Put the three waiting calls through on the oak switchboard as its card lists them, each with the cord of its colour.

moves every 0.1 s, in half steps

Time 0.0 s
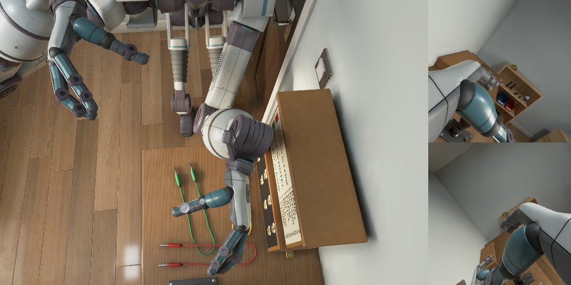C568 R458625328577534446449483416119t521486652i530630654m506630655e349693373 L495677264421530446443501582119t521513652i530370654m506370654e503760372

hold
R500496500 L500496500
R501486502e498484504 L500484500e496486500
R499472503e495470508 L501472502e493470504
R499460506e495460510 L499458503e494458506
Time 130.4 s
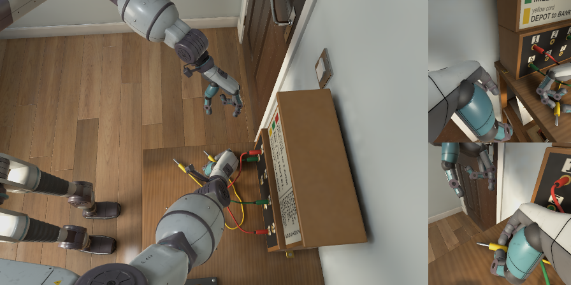C568 R506771338469588537578500563002t525540633i527570636m509554593e463642233 L513751379496589455400500509047t522488653i521396654m509446593e394674464

Rt500504498i501496497m500500499
Rt500510496i502491494m500499496
Rt501515494i503487492
Rt500515494i502487493m500500496
R500502500i501487493m500500496
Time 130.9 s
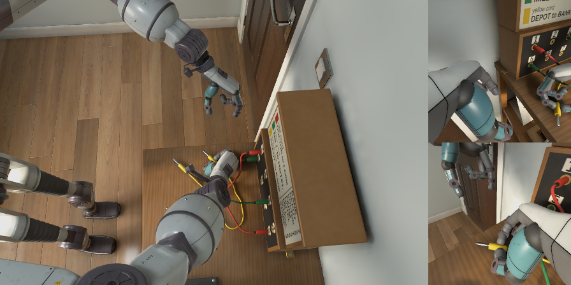C568 R506771338470588537578500563000t525541632i529568634m509554589e463643233 L513751379496589455400500509047t522488653i521396654m509446593e394674464

R500494500t501515494m500500496
R500486500m500500496
R499480498500508500500t501513495i502488494m500500496
R497478495500518500500t501509496i502491496m500500496
R495476491498528501500t500506497i501494497m500500496
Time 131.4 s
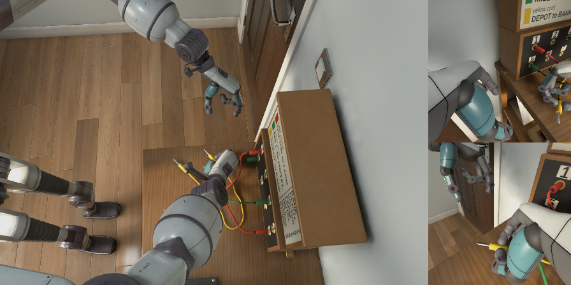C568 R506767338472588539582501557000t524542633i527568635m509554582e462643226 L513752380496589454400500509047t522488653i521396654m509446593e394674464

R495472489498534501500t501508497i502492496m500501497
R499470487498536501500t501509496i502491495
R499472487498538501500t501511495i502489494m500502499
R498472489498538501500t502513494i502488493m500501499
R496474490499538503500t502514493i502487492
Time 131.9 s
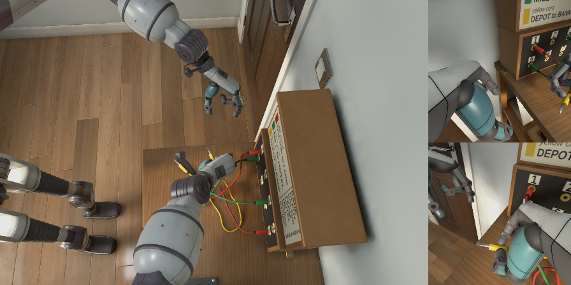C568 R506759334485589544596503527000t524541633i528568635m509556579e454662205 L513751379496589455400500509047t522488653i521396654m509446593e394674464

R495474489501538502500t502515493i502486492
R494476487498540501500t502516493i501485492
R492476486498538501500
R492476486498538501500
R492478486498538504500
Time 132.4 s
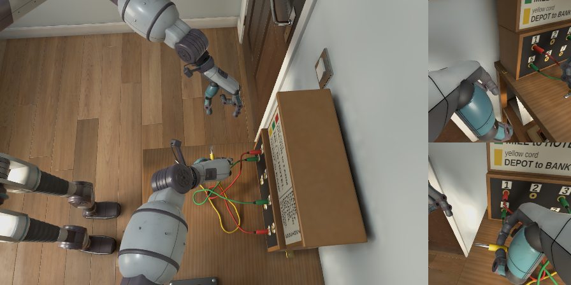C568 R505752330500589546599505491000t524541634i530567635m509556579e451670201 L513751379496589455400500509047t522488653i521396654m509446593e394674464

R492478486498538504500
R492478486498538504500
R492478486499538503500
R493478485499538503500
R495478484498538504500t504517491
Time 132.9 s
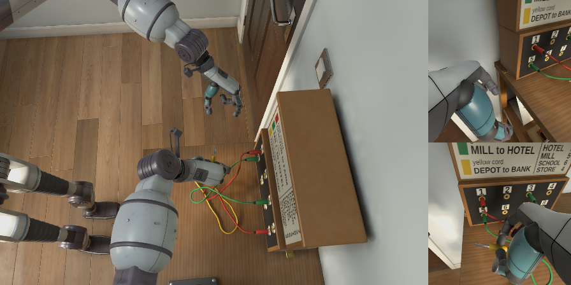C568 R504745325514589544590507456000t524541634i530567636m509556579e451672203 L513752379496589455400500509047t522488653i521396654m509446593e394674464

R497482483498538504500e514496527
R498484482498538504500
R502488480498538504500
R505488478499538503500
R509494476499538503500
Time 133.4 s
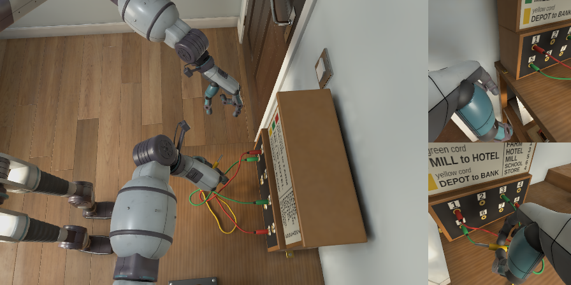C568 R505741319526589537568510428000t524541634i530567636m509556579e454673209 L513752379496589455400500509047t522488653i521396654m509446593e394674464

R512500478500538504500
R516504483500538504500e510502531
R519504486499538503500e520474540
R524502490499538503500e526452545
R526502493500538504500e522462547
